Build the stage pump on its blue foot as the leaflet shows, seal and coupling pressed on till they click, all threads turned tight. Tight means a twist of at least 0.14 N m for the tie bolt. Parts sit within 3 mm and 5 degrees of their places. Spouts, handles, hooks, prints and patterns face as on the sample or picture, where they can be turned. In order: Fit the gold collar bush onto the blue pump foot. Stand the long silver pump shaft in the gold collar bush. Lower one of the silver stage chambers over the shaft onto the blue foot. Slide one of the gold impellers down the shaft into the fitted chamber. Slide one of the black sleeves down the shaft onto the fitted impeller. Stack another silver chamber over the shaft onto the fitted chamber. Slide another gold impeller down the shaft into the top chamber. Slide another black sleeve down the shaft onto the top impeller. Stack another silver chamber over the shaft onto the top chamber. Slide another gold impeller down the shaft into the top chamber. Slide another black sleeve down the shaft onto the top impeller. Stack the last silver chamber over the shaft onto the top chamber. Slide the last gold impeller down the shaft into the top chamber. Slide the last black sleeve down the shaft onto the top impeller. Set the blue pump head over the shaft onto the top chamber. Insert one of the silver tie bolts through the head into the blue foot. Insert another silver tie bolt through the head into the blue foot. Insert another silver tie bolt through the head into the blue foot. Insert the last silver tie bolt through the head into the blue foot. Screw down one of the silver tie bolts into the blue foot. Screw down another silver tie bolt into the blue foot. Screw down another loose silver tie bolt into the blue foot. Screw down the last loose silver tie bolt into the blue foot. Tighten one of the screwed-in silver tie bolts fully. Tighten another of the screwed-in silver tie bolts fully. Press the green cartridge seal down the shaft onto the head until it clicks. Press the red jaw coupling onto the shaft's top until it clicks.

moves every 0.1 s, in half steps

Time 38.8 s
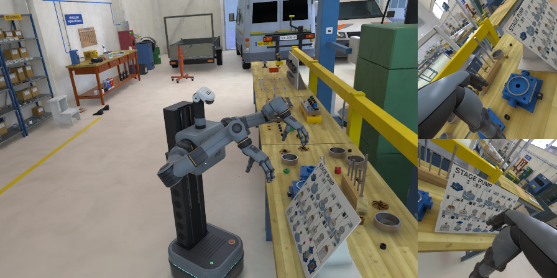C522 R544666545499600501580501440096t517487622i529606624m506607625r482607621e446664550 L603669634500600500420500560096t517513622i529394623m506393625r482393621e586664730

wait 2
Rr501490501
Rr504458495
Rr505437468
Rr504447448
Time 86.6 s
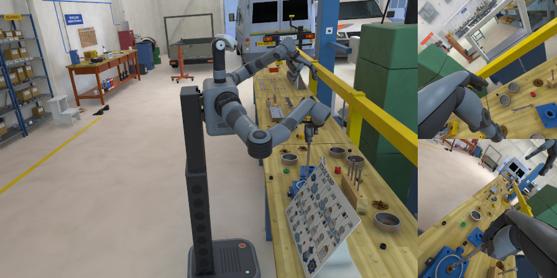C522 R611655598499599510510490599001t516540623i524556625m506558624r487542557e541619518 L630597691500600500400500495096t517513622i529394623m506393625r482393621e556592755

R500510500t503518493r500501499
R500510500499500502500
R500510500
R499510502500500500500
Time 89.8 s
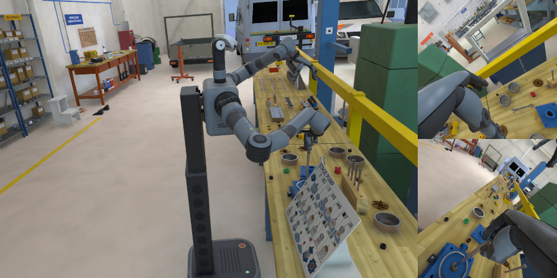C522 R611665598499599510510490599015t516532624i525563624m506565624r487542558e540624519 L630597691500600500400500495096t517513622i529394623m506393625r482393621e556592755

Ri500505500m500504500r500498507
Ri500501500m500498500r500499505
Rt501499500i500499500r500500503
Ri500499500r500500502
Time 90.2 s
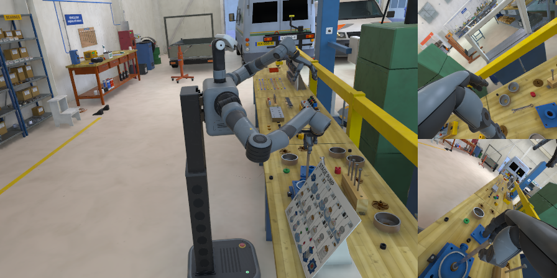C522 R611665598499599510510490599024t516527623i525568624m506568625r487540565e540624519 L630597691500600500400500495096t517513622i529394623m506393625r482393621e556592755

R500496500
R500492500
R502478501
R506464501
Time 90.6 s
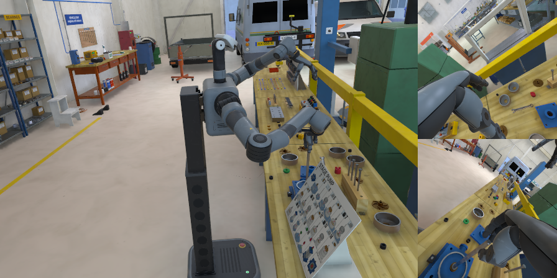C522 R612663598499599510510490599024t517527624i525567624m506567625r487540566e540623519 L630597691500600500400500495096t517513622i529394623m506393625r482393621e556592755

R523452497
R537448495e534486508
R538458497
R531472498
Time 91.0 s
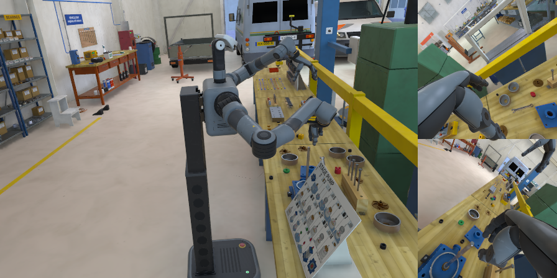C522 R618653597499599510510490599024t517527624i525567624m506567625r487540566e546620520 L630597691500600500400500495096t517513622i529394623m506393625r482393621e556592755

R516486498
hold
R498500499
hold
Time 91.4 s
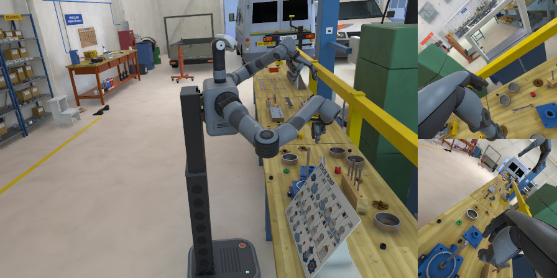C522 R620652597499599510510490599024t517527624i525567624m506567625r487540566e548620521 L630597691500600500400500495096t517513622i529394623m506393625r482393621e556592755

hold
Lt500503499i500496498m500498499
Lt500511495i501486493m500492496r500495498
Lt500518490i502480487m500485491r499489494
